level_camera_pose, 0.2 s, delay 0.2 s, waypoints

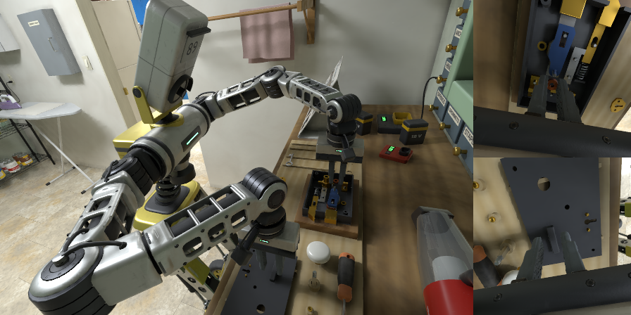R 10 472 319, 0 100 0, -92 0 39, 26. L 222 445 551, 0 100 0, -93 -1 37, 14. Base. Camera 539, -7 52 85, 99 14 0
R502618330500600500408500539026 L555611388500600500407499537014 B500500500

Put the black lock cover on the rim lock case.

L555612386500600500407500538000
